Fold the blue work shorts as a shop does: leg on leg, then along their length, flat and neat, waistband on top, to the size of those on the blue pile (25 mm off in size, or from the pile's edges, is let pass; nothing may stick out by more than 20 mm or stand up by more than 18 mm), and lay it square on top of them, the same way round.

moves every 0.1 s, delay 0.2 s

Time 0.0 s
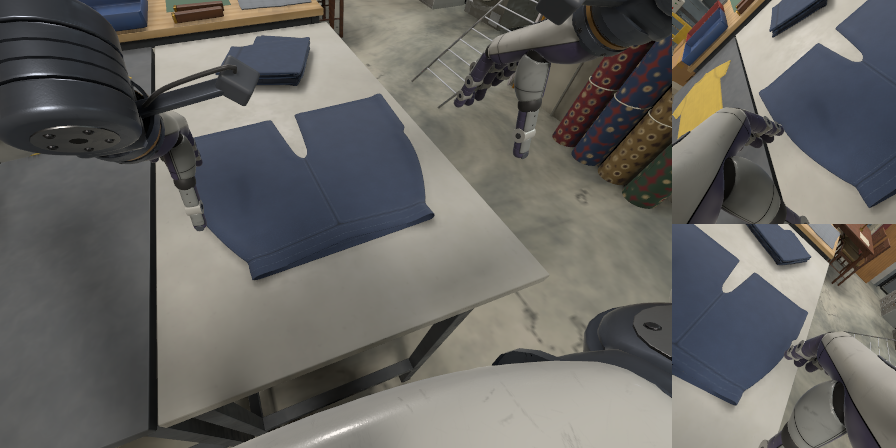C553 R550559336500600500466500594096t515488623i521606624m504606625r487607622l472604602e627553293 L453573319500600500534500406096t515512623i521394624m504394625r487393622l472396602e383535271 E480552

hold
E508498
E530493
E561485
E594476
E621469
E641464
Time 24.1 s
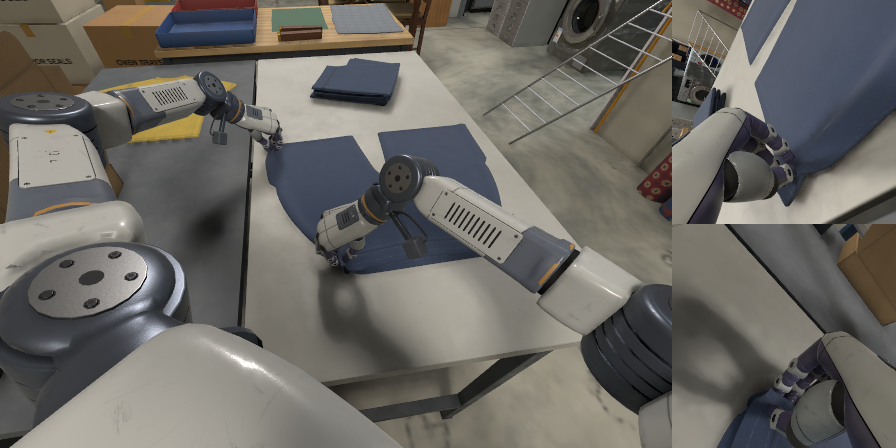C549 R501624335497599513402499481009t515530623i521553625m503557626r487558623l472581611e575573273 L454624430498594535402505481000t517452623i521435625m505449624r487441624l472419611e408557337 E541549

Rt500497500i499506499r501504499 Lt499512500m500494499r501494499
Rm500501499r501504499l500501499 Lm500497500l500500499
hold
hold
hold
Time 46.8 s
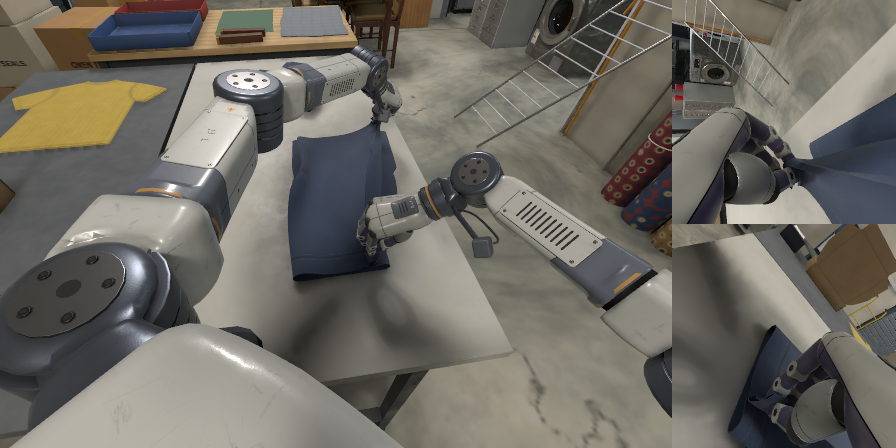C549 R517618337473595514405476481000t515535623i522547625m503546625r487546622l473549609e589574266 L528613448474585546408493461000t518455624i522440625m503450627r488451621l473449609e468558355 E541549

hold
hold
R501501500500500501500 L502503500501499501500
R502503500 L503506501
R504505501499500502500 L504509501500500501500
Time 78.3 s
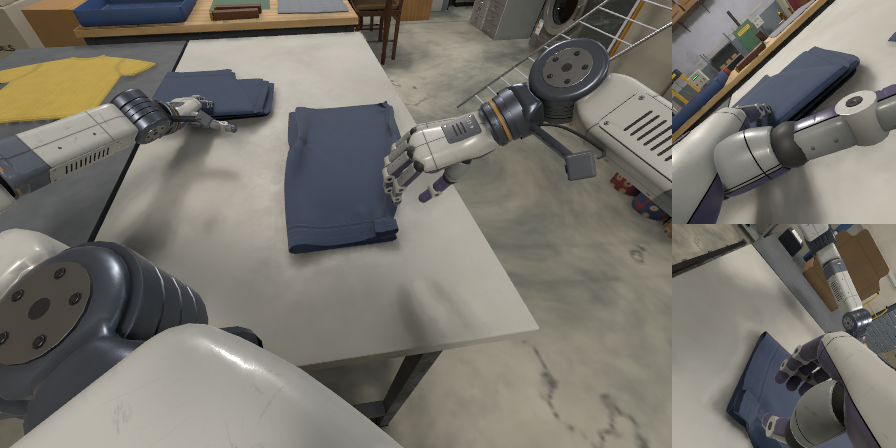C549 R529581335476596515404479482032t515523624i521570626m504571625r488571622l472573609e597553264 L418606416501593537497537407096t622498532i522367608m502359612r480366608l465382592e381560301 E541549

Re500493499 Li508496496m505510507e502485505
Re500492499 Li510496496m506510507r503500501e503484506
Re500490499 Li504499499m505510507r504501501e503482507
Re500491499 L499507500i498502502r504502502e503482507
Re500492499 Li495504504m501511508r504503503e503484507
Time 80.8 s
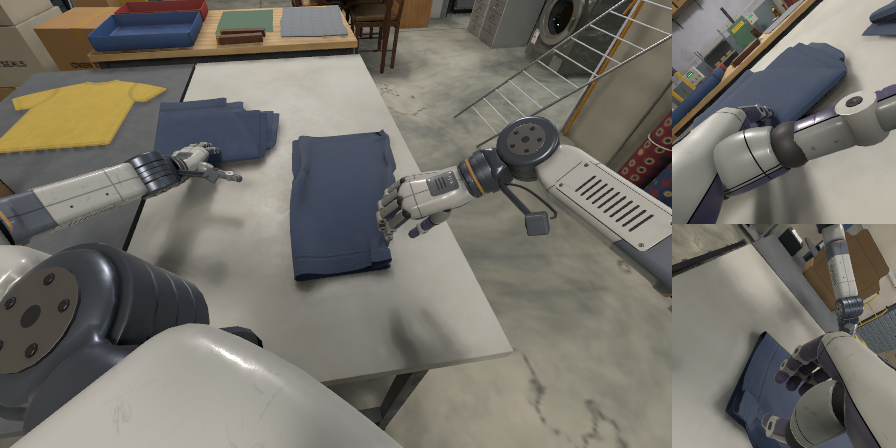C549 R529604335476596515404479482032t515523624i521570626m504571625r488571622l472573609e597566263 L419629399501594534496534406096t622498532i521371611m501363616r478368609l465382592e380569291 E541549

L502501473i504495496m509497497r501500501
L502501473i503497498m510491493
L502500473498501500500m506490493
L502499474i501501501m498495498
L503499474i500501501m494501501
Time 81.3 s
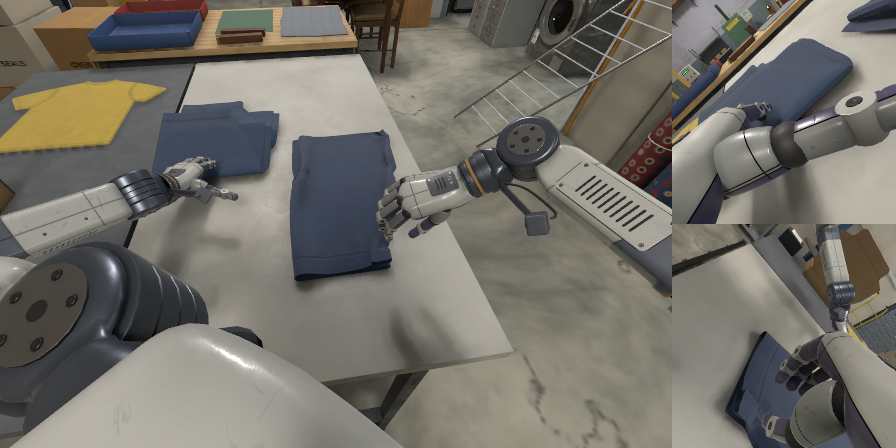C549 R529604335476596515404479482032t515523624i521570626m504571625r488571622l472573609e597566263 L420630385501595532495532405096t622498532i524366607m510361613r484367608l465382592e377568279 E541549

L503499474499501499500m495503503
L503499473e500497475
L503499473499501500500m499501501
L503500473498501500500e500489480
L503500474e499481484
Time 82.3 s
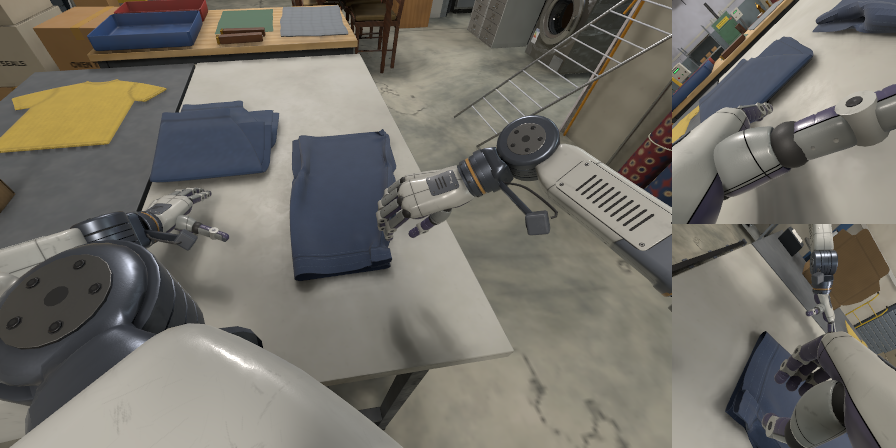C549 R529604335476596515404479482032t515523624i521570626m504571625r488571622l472573609e597566263 L423629356502596528492528404096t622498532i525367608m504361614r484367608l465382592e377559256 E541549

hold
hold
L500500500
hold
L500496500
L500490500e499482505
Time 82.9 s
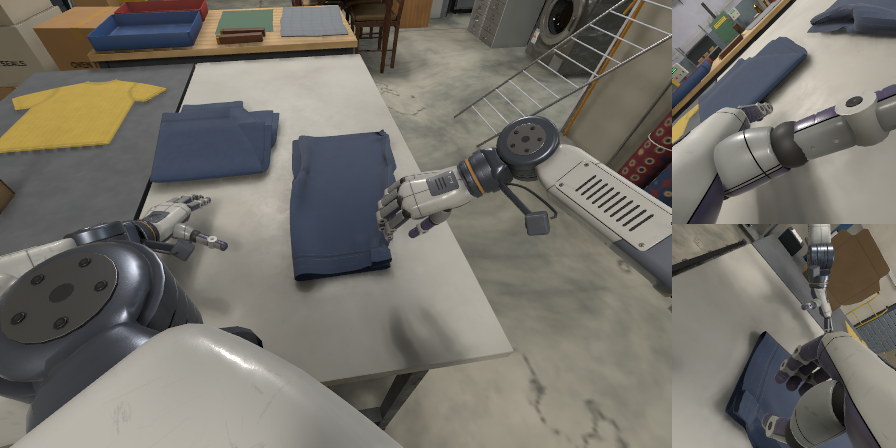C549 R529604335476596515404479482032t515523624i521570626m504571625r488571622l472573609e597566263 L424629352503596527491527404096t622498532i525367608m504361614r484367608l465382592e378555253 E541549

L500481500e499467508
L500473500e501459507
L501472503499503500500e503457508
L502475507499509501500
L503480514499514501500
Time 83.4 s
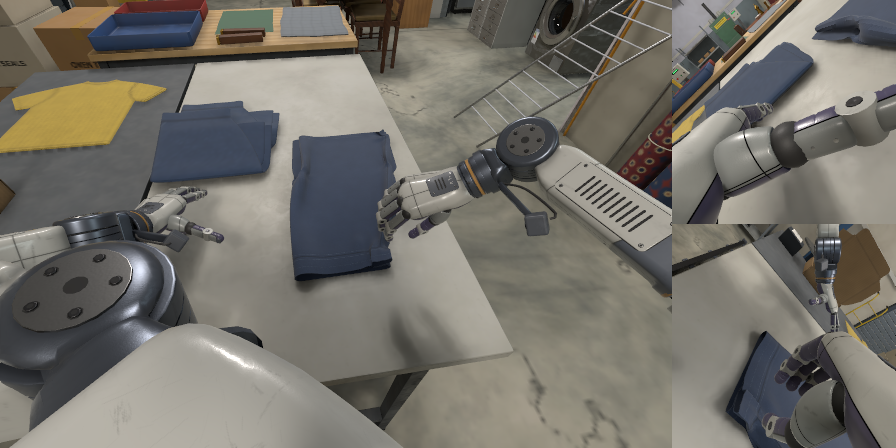C549 R529604335476596515404479482032t515523624i521570626m504571625r488571622l472573609e597566263 L424623352503596527491527404096t622498532i525367608m504361614r484367608l465382592e378544255 E541549

L505483522498515500500
L508485528498514500500
L510486530499513500500
L510487530499511500500
L509488529499510501500
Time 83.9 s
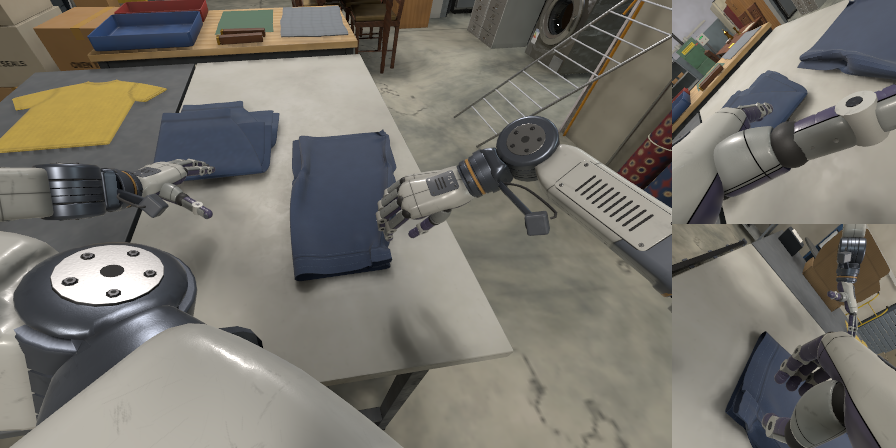C549 R529604335476596515404479482032t515523624i521570626m504571625r488571622l472573609e597566263 L426611359507597523472524407096t622498532i525367608m504361614r484367608l465382592e381522269 E541549

L509488530499509501500
L509488530499509500500
L510488530500509500500
L510488530500508500500
L508490527499507500500
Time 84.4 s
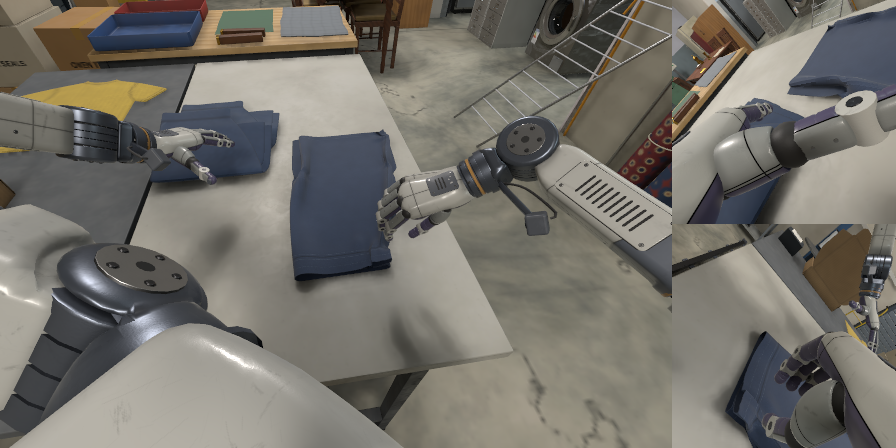C549 R529604335476596515404479482032t515523624i521570626m504571625r488571622l472573609e597566263 L432603377510598519452521415096t622498532i525367608m504361614r484367608l465382592e390510290 E541549

L506493521499506500500
L504495513500504500500
hold
L500499501
hold
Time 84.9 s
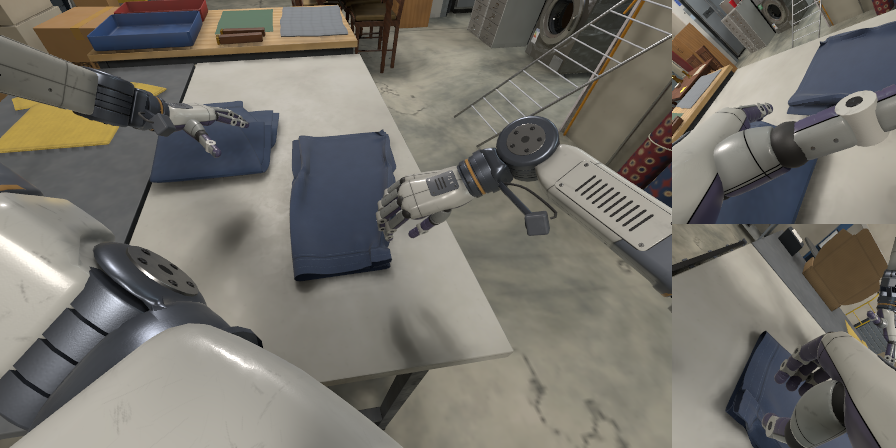C549 R529604335476596515404479482032t515523624i521570626m504571625r488571622l472573609e597566263 L435599388512598516442520421096t622498532i525367608m504361614r484367608l465382592e398505302 E541549

hold
Lt490512532i496527516m500529511r503519511l506510508
Lt468519560m500527510
Lt440519572m500522507
Lt414507557m500511502r501512504l501503502
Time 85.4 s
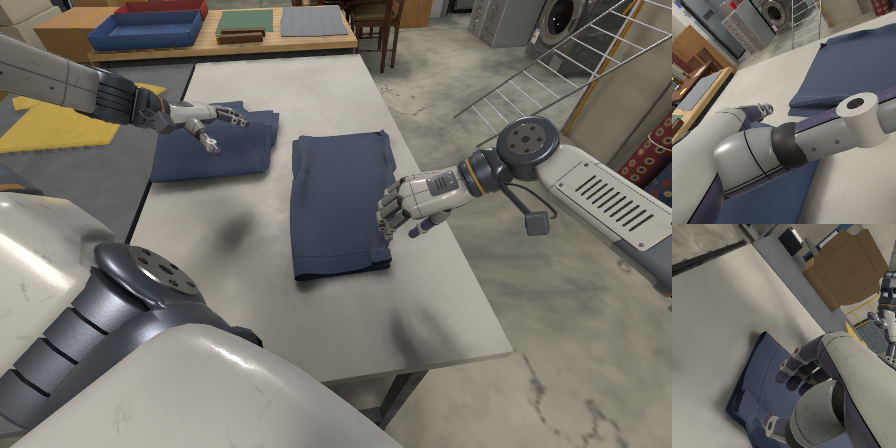C549 R529604335476596515404479482032t515523624i521570626m504571625r488571622l472573609e597566263 L436599389512598516442520421096t621500540i524373613m504367618r484371611l467384594e398505303 E541549

Lt428496532l501503502
hold
Ll501502502
Lt492498500l502503502
Ll501502501
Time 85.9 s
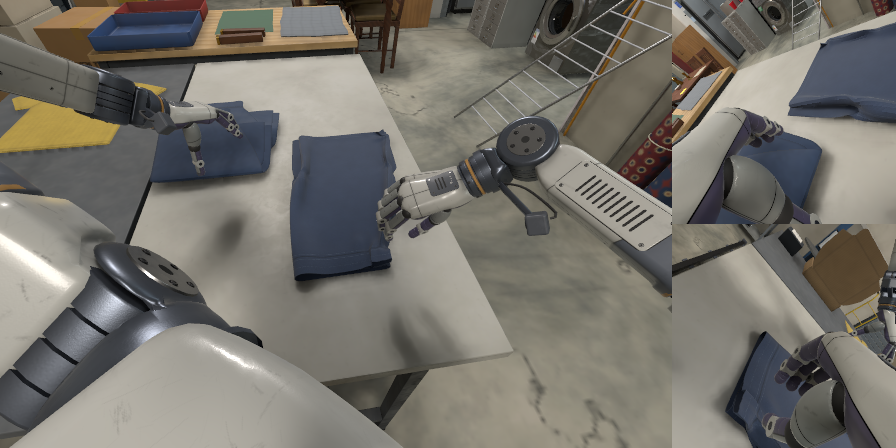C549 R529604335476596515404479482032t515523624i521570626m504571625r488571622l472573609e597566263 L436599389512598516442520421096t523514623i521394624m504394626r487393621l470394601e398505303 E541549

L498501498500498500500t496500500l501500500
L496504495498494501500l500499500
L493507491497490501500
L490510488496486502500
L489512487495484503500
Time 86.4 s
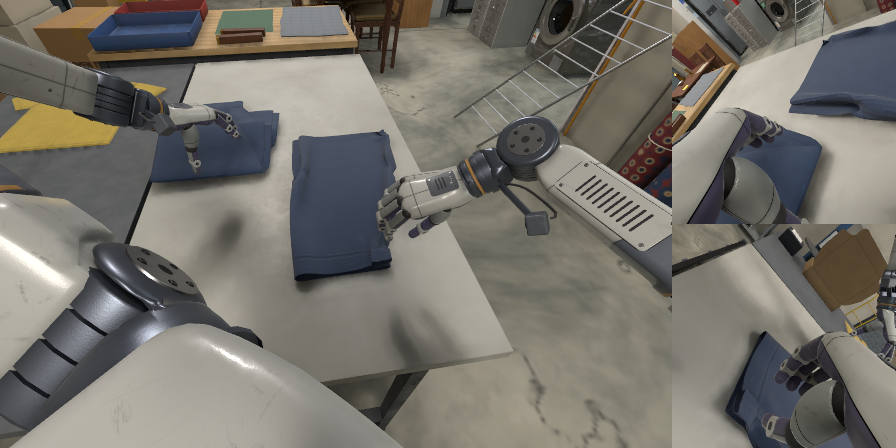C549 R529604335476596515404479482032t515523624i521570626m504571625r488571622l472573609e597566263 L435599388511598516445519419096t515513623i521394624m504394626r487393621l472395602e398505302 E541549

L489514488494483503500
L490515491494483502500
L491516493494483502500
L490519495494483502500
L489524498494484502500
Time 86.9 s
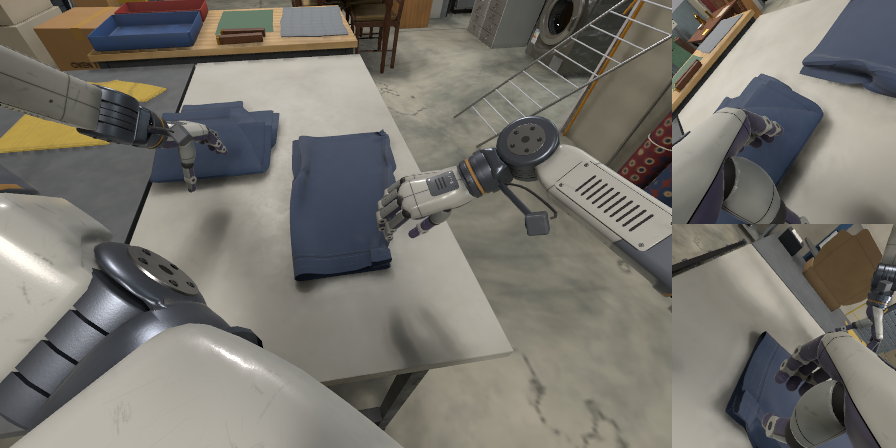C549 R529604335476596515404479482032t515523624i521570626m504571625r488571622l472573609e597566263 L429606382504600509470509405096t515512623i521394624m504394626r487393621l472397603e399503301 E541549

L488529500494484501500e500513518
L488531501495485501500e498517519
L490528502496487501500
L494522502497490500500
L497514501498494500500
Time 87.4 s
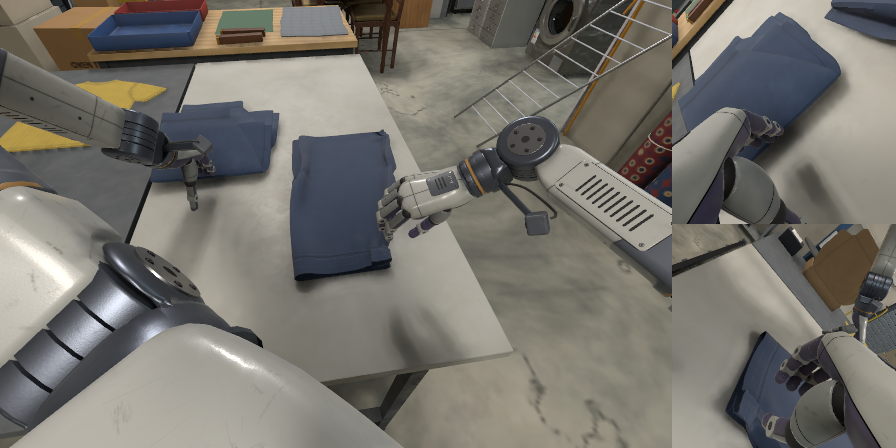C549 R529604335476596515404479482032t515523624i521570626m504571625r488571622l472573609e597566263 L424618380501600499497499400096t515512623i521394624m504394626r487393621l472397603e399508309 E541549

hold
L500501500
hold
hold
L500500503
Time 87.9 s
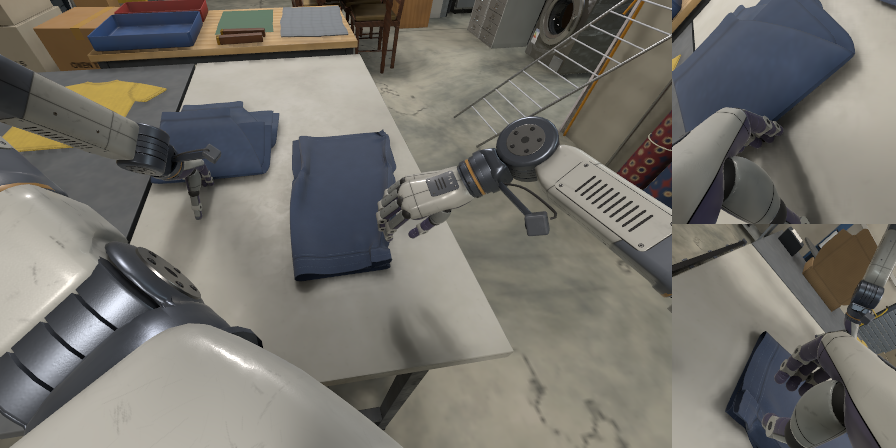C549 R529604335476596515404479482032t515523624i521570626m504571625r488571622l472573609e597566263 L421626381501600495509495401096t515512623i521394624m504394626r487393621l472397603e398513312 E541549

L500500506
L499500509
L499499512m500498499
L499500512
L500500513m499497499r501498500
L499500513
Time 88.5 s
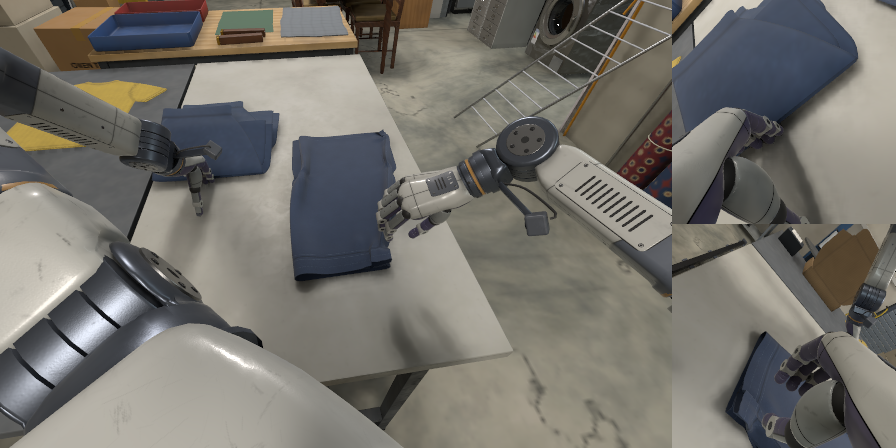C549 R529604335476596515404479482032t515523624i521570626m504571625r488571622l472573609e597566263 L421626384501600495509495401096t515512623i521394624m504396626r487394622l472397603e400513315 E541549

L499500513m499496500
L499501513m500496500r500498500
L499501513
L499500512
L499500512
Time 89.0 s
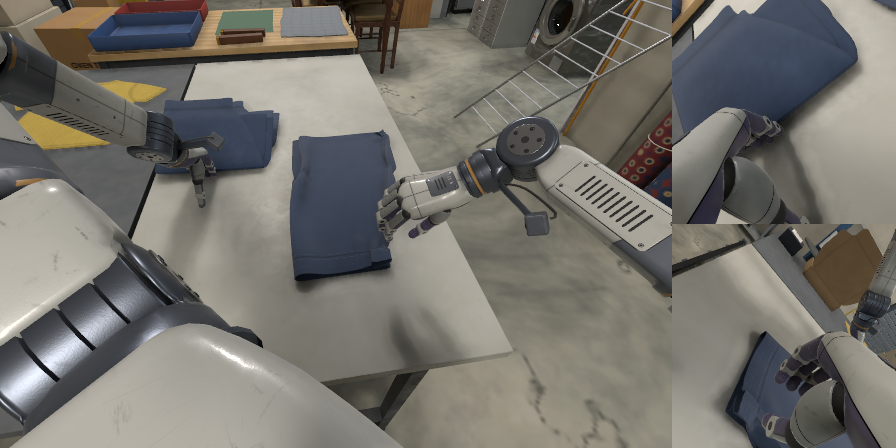C549 R529604335476596515404479482032t515523624i521570626m504571625r488571622l472573609e597566263 L421626391501600495509495401096t515512623i521394624m503394626r488393622l472397603e403514319 E541549

L498500511
L499500508r500499499
Lm500497499
hold
L500501501m501496499r499499499
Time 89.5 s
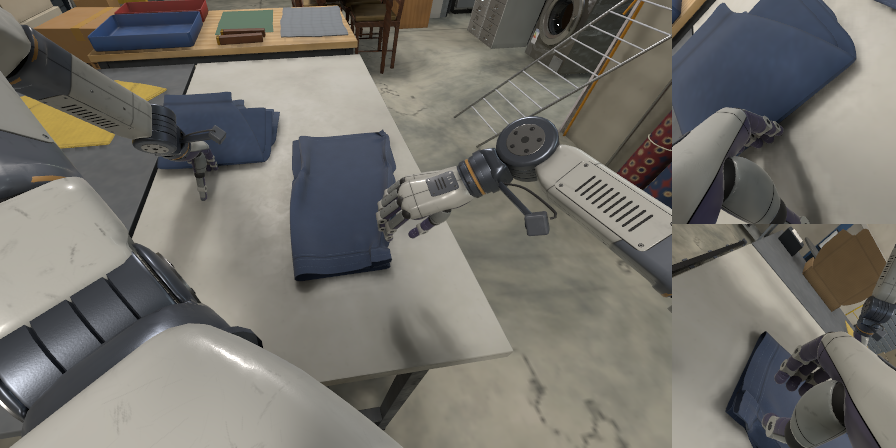C549 R529604335476596515404479482032t515523624i521570626m504571625r488571622l472573609e597566263 L420626396501600495509495401096t515512623i521394624m504394626r488393622l472397603e406514323 E541549

L500502500499500500500
hold
L500501500
Lm500497499r501500501
L500499500
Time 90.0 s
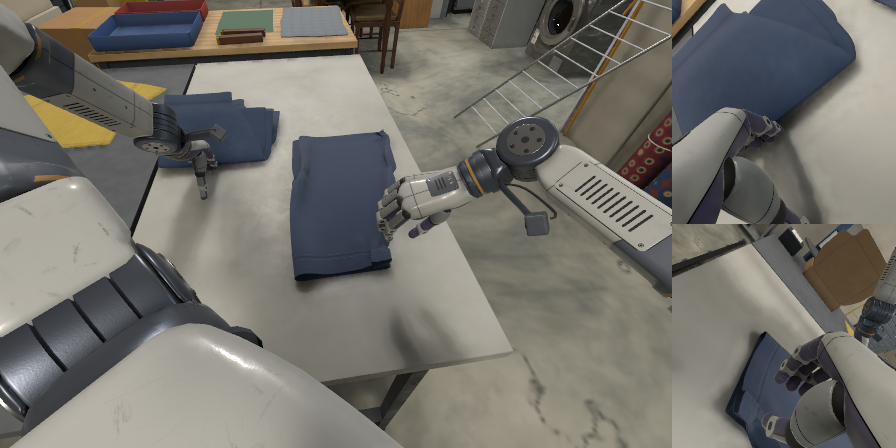C549 R529604335476596515404479482032t515523624i521570626m504571625r488571622l472573609e597566263 L420626396501600495509495401096t515512623i521394624m504393625r487393621l472397603e407514324 E541549

L500498499
L500496498r500501500
L500495497m500498500
L500493498m500499500
L501493498
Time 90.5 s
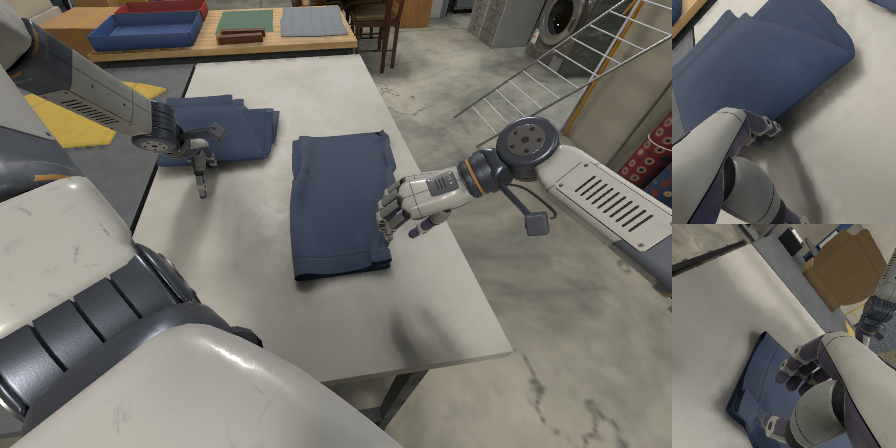C549 R529604335476596515404479482032t515523624i521570626m504571625r488571622l472573609e597566263 L420624396501600495509495401096t515512623i521394624m504392625r488393622l472397603e408512323 E541549

L501494498m499501500
L500494498
L500494499m500502501
L500496499
hold
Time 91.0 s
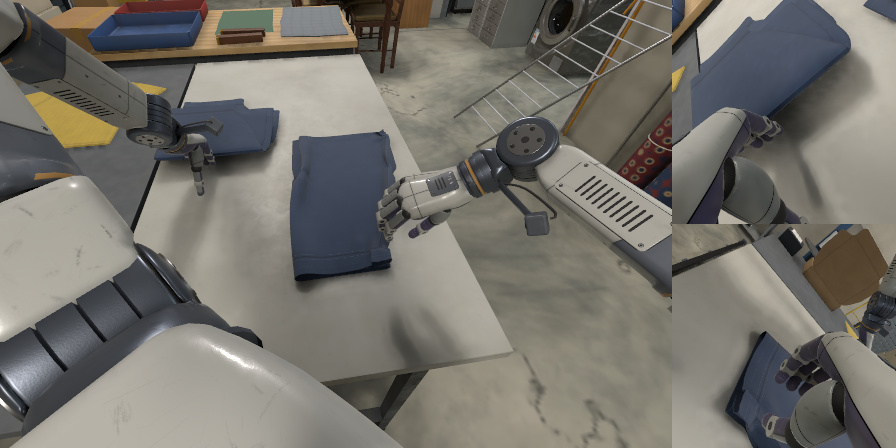C549 R529604335476596515404479482032t515523624i521570626m504571625r488571622l472573609e597566263 L420621395501600495509495401096t515512623i521394624m504392625r488393622l472397603e410508322 E541549

hold
L500500500
hold
L499500500
L493501498
L486502496
L483503496
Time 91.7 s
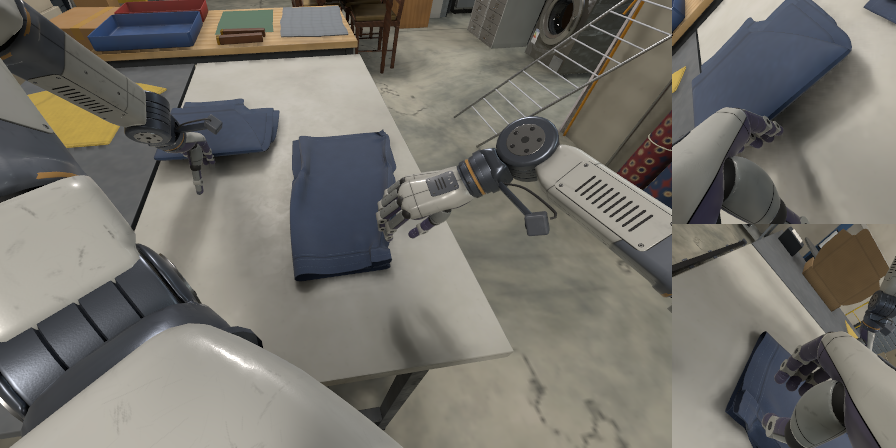C549 R529604335476596515404479482032t515523624i521570626m504571625r488571622l472573609e597566263 L420620394501600495509495401096t515512623i521394624m504393626r488393622l472397603e411507322 E541549

L485502496
L490501498
hold
L500500500
hold
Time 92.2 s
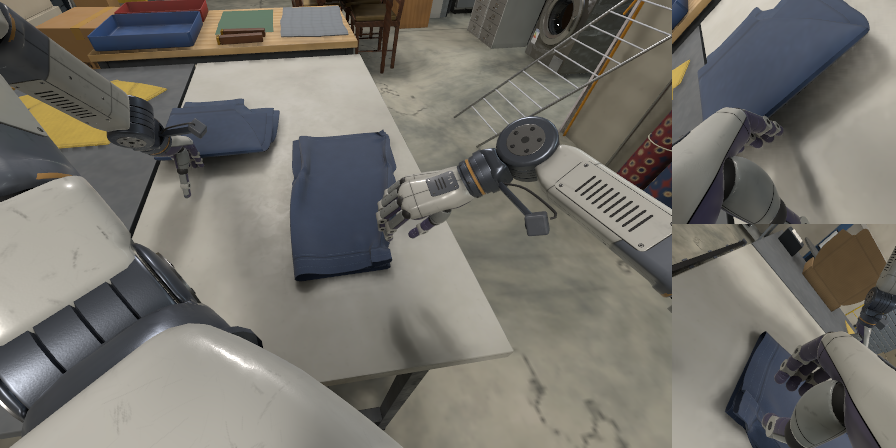C549 R529604335476596515404479482032t515523624i521570626m504571625r488571622l472573609e597566263 L413621393501600495509495401096t515512623i521394624m504393626r488393622l472397603e409507320 E541549

hold
L500500502
L501500505
L501500508500500501500
L501501509
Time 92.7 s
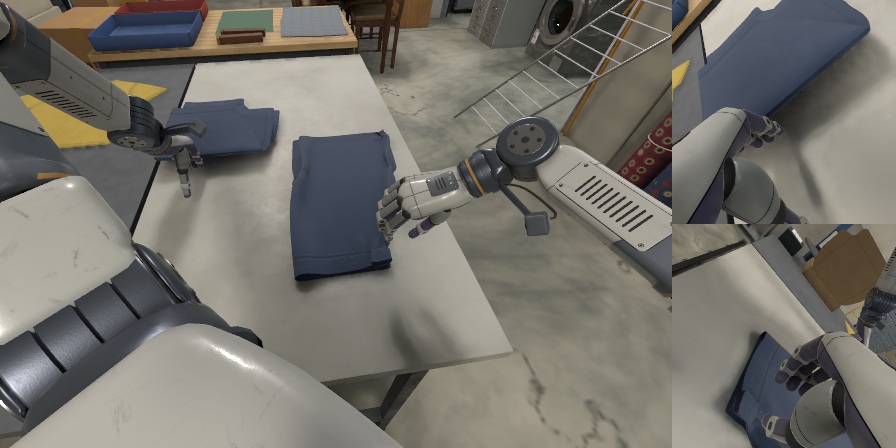C549 R529604335476596515404479482032t515523624i521570626m504571625r488571622l472573609e597566263 L413621393501600495509495401096t515512623i521394624m504393626r488393622l472397603e409507320 E541549

L501501510
L502501511
L502501512m500498499
L502501511
L502501511m500497499
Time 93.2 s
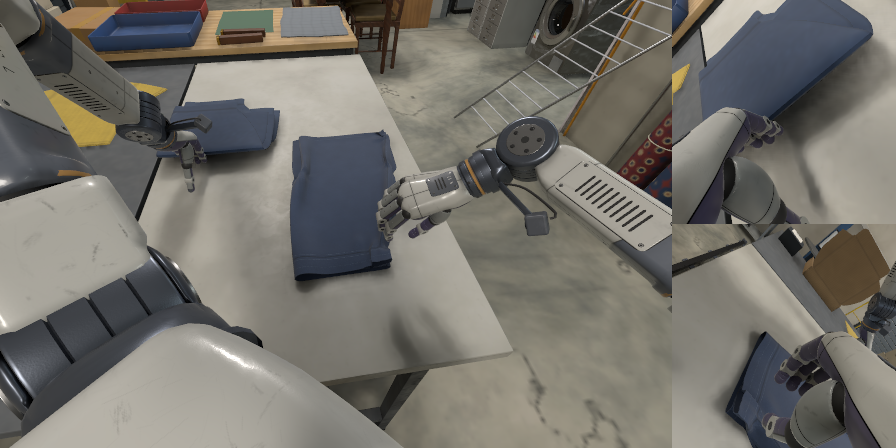C549 R529604335476596515404479482032t515523624i521570626m504571625r488571622l472573609e597566263 L414621398500600495510495401096t515512623i521394624m504395626r488393622l472397603e414508325 E541549

L501501511
L501501511
L502501511m501497499
L502501510m501497499
L502501511m501496499
